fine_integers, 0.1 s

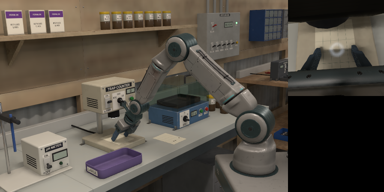R 561 -422 46, 45 -45 -77, -71 -71 0, 70. Camera 446 1097 586, -1 -97 -22, -100 1 -4
56064,-42222,4617,25293,-10466,9041,6998

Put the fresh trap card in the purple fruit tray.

54490,-41308,4321,25294,-10465,9035,7000
